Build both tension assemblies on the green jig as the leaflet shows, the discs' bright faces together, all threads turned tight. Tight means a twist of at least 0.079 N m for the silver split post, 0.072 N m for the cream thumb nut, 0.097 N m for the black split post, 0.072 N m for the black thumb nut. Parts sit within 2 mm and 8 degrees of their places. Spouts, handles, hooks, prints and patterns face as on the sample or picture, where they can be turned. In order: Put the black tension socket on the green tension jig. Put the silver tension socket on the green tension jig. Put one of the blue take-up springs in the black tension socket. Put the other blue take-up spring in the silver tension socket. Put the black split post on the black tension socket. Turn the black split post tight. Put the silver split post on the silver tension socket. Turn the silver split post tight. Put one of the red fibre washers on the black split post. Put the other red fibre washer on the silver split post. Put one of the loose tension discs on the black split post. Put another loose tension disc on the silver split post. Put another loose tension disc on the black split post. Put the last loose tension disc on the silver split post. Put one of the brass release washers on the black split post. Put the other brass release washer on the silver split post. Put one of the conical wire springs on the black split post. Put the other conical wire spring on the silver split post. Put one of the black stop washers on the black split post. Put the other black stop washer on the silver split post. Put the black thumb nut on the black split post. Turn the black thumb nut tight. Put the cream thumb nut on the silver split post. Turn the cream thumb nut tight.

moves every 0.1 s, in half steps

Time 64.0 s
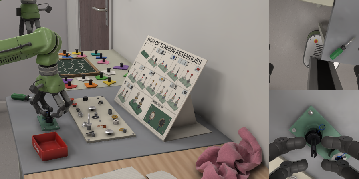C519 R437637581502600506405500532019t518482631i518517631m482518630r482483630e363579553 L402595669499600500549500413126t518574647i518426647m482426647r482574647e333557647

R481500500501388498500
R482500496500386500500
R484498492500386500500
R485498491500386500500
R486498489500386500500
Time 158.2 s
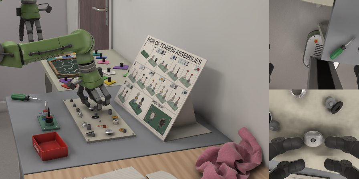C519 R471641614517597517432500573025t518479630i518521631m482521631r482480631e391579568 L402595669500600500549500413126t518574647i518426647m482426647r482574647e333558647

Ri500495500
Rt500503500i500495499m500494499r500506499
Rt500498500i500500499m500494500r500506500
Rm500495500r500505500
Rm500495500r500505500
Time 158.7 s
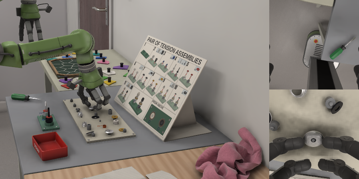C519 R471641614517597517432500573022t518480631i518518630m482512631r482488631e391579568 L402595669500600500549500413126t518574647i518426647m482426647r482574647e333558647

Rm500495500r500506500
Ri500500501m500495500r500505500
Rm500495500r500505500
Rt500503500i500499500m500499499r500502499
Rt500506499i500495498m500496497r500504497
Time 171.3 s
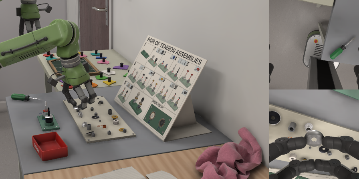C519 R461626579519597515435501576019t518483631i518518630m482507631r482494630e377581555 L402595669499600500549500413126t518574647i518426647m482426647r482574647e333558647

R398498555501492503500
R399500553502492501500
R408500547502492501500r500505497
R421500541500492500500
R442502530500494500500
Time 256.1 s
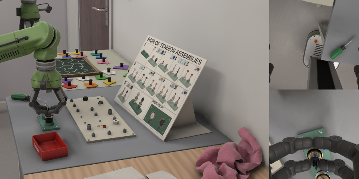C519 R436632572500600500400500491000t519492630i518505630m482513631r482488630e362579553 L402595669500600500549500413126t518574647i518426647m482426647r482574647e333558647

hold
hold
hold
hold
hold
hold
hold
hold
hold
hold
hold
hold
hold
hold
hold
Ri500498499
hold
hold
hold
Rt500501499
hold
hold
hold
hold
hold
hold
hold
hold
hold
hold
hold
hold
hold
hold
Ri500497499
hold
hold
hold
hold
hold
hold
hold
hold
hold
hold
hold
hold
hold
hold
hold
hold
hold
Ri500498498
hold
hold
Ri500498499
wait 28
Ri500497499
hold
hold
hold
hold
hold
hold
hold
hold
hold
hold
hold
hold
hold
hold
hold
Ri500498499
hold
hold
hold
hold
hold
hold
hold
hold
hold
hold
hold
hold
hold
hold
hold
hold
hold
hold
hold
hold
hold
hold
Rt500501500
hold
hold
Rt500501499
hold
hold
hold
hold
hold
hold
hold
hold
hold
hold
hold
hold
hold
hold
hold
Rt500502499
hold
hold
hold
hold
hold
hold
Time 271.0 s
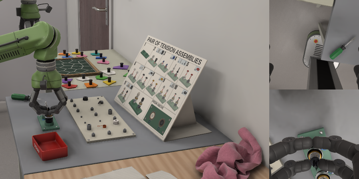C519 R436632572500600500400500491000t519492630i518505630m482513631r482488630e362579553 L402595669500600500549500413126t518574647i518426647m482426647r482574647e333558647

Rt500500499i500499499m500497498r500503499
Rt500496501i500505500m500500499r500500499
Rt500492501i500511500m500502499r500497500
Rt500492501i500512500m500503500r500496500
Rt500495500i500508500
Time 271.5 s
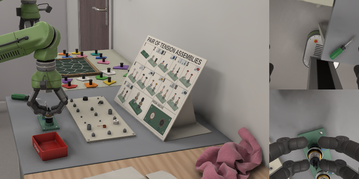C519 R436632572500600500400500491015t519484631i518515630m482515630r482485630e362579553 L402595669499600500549500413126t518574647i518426647m482426647r482574647e333558647

hold
hold
Rt500501500
R498494499
R498488499
R500480504501504498500
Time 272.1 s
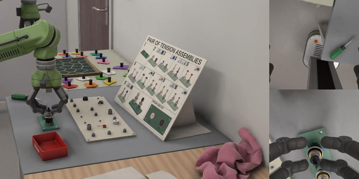C519 R436631572500600500400500491017t519484630i518517630m482516631r482484631e362579553 L402595669499600500549500413126t518574647i518426647m482426647r482574647e333558647

R505474510500508496500
R512476522501516491500
R521484531503526488500
R528494543506536483500
R532500550506542478500
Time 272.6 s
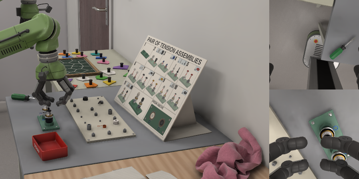C519 R442626580511599501401511513016t519484630i518517630m482516631r482484631e364579553 L402595669500600500549500413126t518574647i518426647m482426647r482574647e333558647

R537500558510546476500
R539498559513548475500
R539498559516550474500
R539500559517550475500
R539500559520548475500
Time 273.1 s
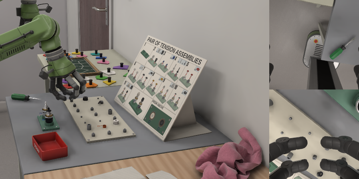C519 R453626596534594503421527555016t519484630i518517630m482516631r482484631e367583555 L402595669499600500549500413126t518574647i518426647m482426647r482574647e333558647

R539500559522546476500
R539500559525544475500
R539500559526544476500
R539500559529544476500
R539502559529542476500
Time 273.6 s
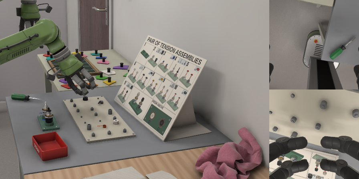C519 R465626612554584505456524587016t519484630i518517630m482516631r482484631e371584560 L402595669500600500549500413126t518574647i518426647m482426647r482574647e333558647

R538508556531540477500
R539516555532538478500
R535526550531534479500
R529534541528528482500
R520532529520520486500
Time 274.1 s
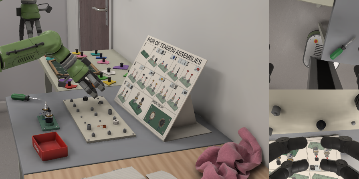C519 R474631624569572506485506599016t519484630i518517630m482516631r482484631e376584566 L402595669500600500549500413126t518574647i518426647m482426647r482574647e333558647

R513524517514512492500
R505512508508506495500
hold
hold
hold
hold
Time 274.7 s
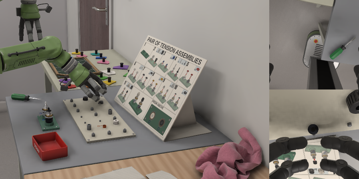C519 R476634627572569506491500600016t519484630i518517630m482516631r482484631e377584568 L402595669500600500549500413126t518574647i518426647m482426647r482574647e333558647

hold
R501500498
hold
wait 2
R498500499500496500500
R498504499499492502500
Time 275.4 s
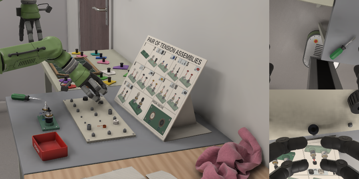C519 R476635627572569507489501599016t519484630i518517630m482516631r482484631e377584568 L402595669500600500549500413126t518574647i518426647m482426647r482574647e333558647

R498508499499492502500
R498510499
R498514499500498500500
R498514499
R498510499
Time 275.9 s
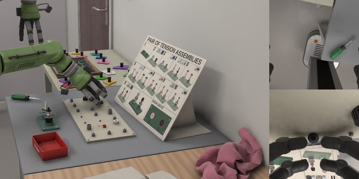C519 R476638627571570509486501599016t519484630i518517630m482516631r482484631e377584567 L402595669500600500549500413126t518574647i518426647m482426647r482574647e333558647

R498506499
hold
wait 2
Rt500505500i500495500m500495500r500505500
hold
Rm500495500r500505500
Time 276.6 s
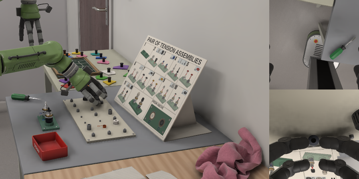C519 R476639627571570509486501599012t519487631i518515630m482514631r482486631e377584567 L402595669500600500549500413126t518574647i518426647m482426647r482574647e333558647

Rt500503500i500495500m500495500r500505500
Rt500498500i500500499m500495500r500505500
Rm500495500r500505500
Rt500500499i500499499m500498500r500503500
Rt500503499i500496499m500498498r500502498
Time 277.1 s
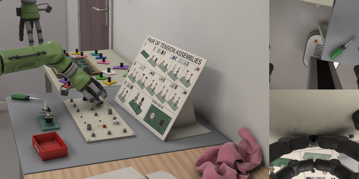C519 R476639627571570509486501599010t519487631i518513630m482507631r482493631e377584567 L402595669500600500549500413126t518574647i518426647m482426647r482574647e333558647

Rt500504498i500495498m500497497r500503497
Rt500501500i500499500m500499499r500501499
Rt500503498i500496498m500496498r500504498
hold
Rr500505498
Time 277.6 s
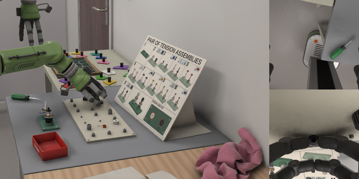C519 R476639627571570509486501599009t519488631i518512630m482506630r482494630e377584567 L402595669500600500549500413126t518574647i518426647m482426647r482574647e333558647

hold
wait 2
R497496498
R496490495499500502500
R488482488499500506500
R479474480498500511500
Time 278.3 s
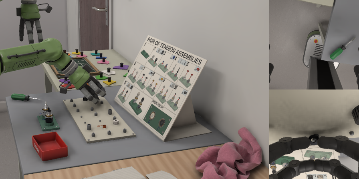C519 R475636626569572509486501599009t519488631i518512630m482506630r482494630e377584567 L402595669499600500549500413126t518574647i518426647m482426647r482574647e333558647

R468466468498502518500
R455462458499502525500
R444462449497502531500
R438468443496502537500
R438476441495502539500
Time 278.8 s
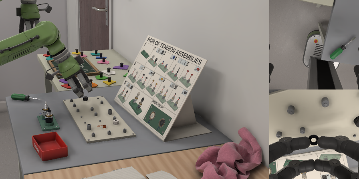C519 R461628614549587507487500599009t519488631i518512630m482506630r482494630e372584561 L402595669500600500549500413126t518574647i518426647m482426647r482574647e333558647

R436484440495502539500
R436492440495504539500
R436496440495504539500
R436498440496504537500
R440498442494504536500
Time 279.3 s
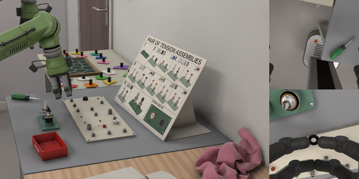C519 R444627598518598503490499599009t519488631i518512630m482506630r482494630e369583557 L402595669499600500549500413126t518574647i518426647m482426647r482574647e333558647

R449500450495502532500
R459500460496502526500
R470502472497502520500
R482500484497502512500
R491500492
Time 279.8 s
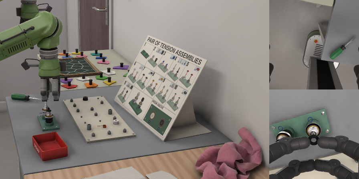C519 R435627591500600500491500600009t519488631i518512630m482506630r482494630e368581556 L402595669499600500549500413126t518574647i518426647m482426647r482574647e333558647

R495500497499500502500
hold
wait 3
R500502500
R500504500
R498504499
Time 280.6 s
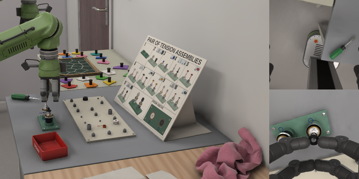C519 R435628590500600500491500600009t519488631i518512630m482506630r482494630e368581556 L402595669499600500549500413126t518574647i518426647m482426647r482574647e333558647

R498502499
R498504499
R498504499
R497504501
R498504499
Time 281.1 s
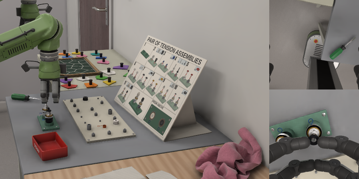C519 R435629590500600500491500600009t519488631i518512630m482506630r482494630e368582556 L402595669499600500549500413126t518574647i518426647m482426647r482574647e333558647

R498504499
R498504499
R498506499
R498508499
R498508499
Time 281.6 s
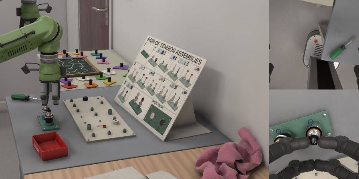C519 R435631590500600500491500600009t519488631i518512630m482506630r482494630e368582555 L402595669499600500549500413126t518574647i518426647m482426647r482574647e333558647

hold
R498502499
hold
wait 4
R497498501
Rt500503499i500495497m500496498
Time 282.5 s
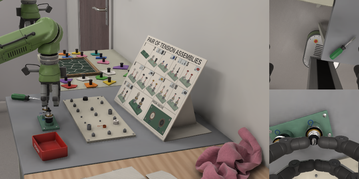C519 R435632590500600500491500600009t519488631i518512630m482506630r482494630e368582555 L402595669499600500549500413126t518574647i518426647m482426647r482574647e333558647

hold
hold
Rt500501499i500498499m500498499r500502499
Rt500500499i500500501m500499500r500501500
Rt500499499i500501500m500501500r500499500
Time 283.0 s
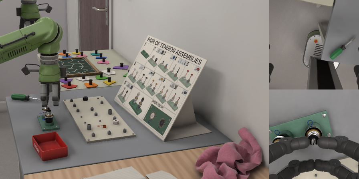C519 R435631591500600500491500600009t519487631i518512630m482507630r482494630e368582555 L402595669499600500549500413126t518574647i518426647m482426647r482574647e333558647

Rt500498500i500502500m500502500r500498500
Rt500496500i500504500m500505500r500495500
Rt500494500i500507500m500510500r500490500
Rt500497500i500504500
hold
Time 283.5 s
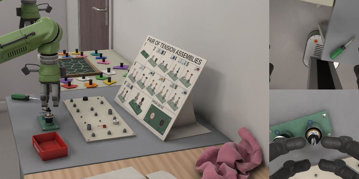C519 R435631591500600500491500600020t518482631i518518630m482515630r482485630e368582555 L402595669499600500549500413126t518574647i518426647m482426647r482574647e333558647

Rr500497500
hold
R498496499
R497490501
R499482502
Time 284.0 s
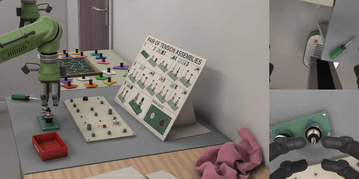C519 R435630591500600500491500600020t519482631i518518630m482518630r482482630e368582555 L402595669499600500549500413126t518574647i518426647m482426647r482574647e333558647

R501476506500498500500
R507480516500494500500
R514488530501488498500
R523494547501480498500
R532498562501474498500
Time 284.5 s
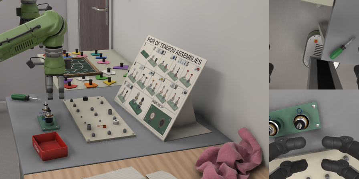C519 R439627598501600500480500598020t519482631i518518630m482518630r482482630e373581559 L402595668500600500549500413126t518574647i518426647m482426647r482574647e333558647

R540500576504470498500
R544500585504468498500
R544500588503466495500
R544504588503466495500
R545512587503466495500
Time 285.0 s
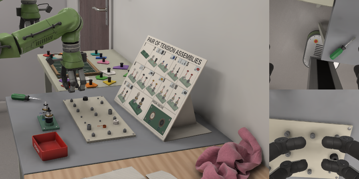C519 R451628621503600502453499588020t519482631i518518630m482518630r482482630e387577571 L402595669500600500549500413126t518574647i518426647m482426647r482574647e333558647

R547524585503466495500
R540534576503470495500
R533540565503474495500
R525534548502480497500
R514524530502488497500
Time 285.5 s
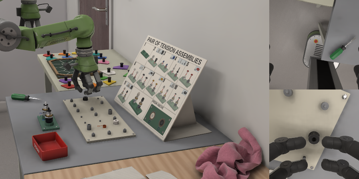C519 R461637638504600504433500574020t519482631i518518630m482518630r482482630e399570585 L402595669499600500549500413126t518574647i518426647m482426647r482574647e333558647

R506512513502494497500
R501504503
hold
hold
R499500497
hold
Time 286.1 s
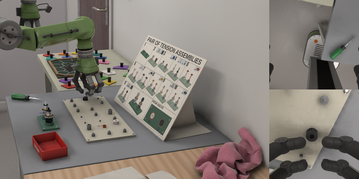C519 R461638640505600504432500573020t519482631i518518630m482518630r482482630e400569586 L402595669500600500549500413126t518574647i518426647m482426647r482574647e333558647

hold
R499500497
hold
hold
R501498498
hold
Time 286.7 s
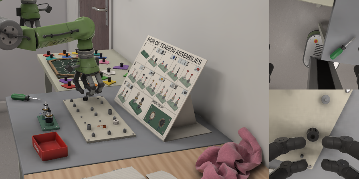C519 R462638639505600504432500573020t519482631i518518630m482518630r482482630e400569586 L402595669500600500549500413126t518574647i518426647m482426647r482574647e333558647

hold
R499500497
R499502497
R499504497
R499506497
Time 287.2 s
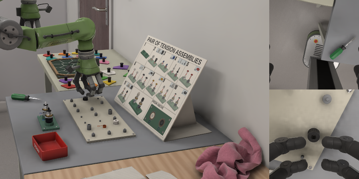C519 R462639639505600504432500573020t519482631i518518630m482518630r482482630e400569586 L402595669500600500549500413126t518574647i518426647m482426647r482574647e333558647

R498508499
R498508499
R498506499
hold
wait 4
R497498498
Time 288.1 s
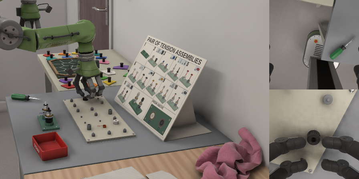C519 R462641639505600504432500573020t519482631i518518630m482518630r482482630e401569586 L402595669500600500549500413126t518574647i518426647m482426647r482574647e333558647

hold
hold
hold
Rt500506500i500495500m500495500r500505500
R498500499
Ri500495500m500495500r500505500
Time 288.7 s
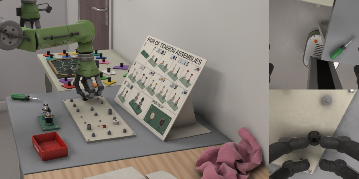C519 R462641639505600504432500573012t519487631i518515631m482514631r482486630e400570586 L402595669500600500549500413126t518574647i518426647m482426647r482574647e333558647

Rt500501500i500498500m500495500r500505500
Rt500498500i500500499m500495500r500505500
Rm500495500r500505500
Rm500495500r500505500
Rm500495500r500505500
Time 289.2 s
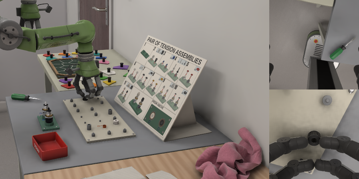C519 R462641639505600504432500573014t519485631i518515630m482507631r482493631e400570586 L402595669500600500549500413126t518574647i518426647m482426647r482574647e333558647

Rt500503498i500497499m500498498r500502498
Rt500503500i500499501m500498500r500502500
Rt500506500i500496501m500497500r500503500
Rt500502499i500498499m500498499r500502499
Rt500503497i500494496m500494496r500506496
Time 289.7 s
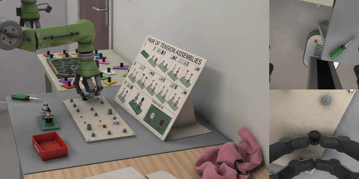C519 R462641639505600504432500573011t519487631i518515631m482506631r482494631e400570586 L402595669500600500549500413126t518574647i518426647m482426647r482574647e333558647

Rt500505496i500491494m500492494r500508494
Rm500492495r500508495
Rt500506497i500490495m500491495r500509495
R499498497
R499494497
R497488493
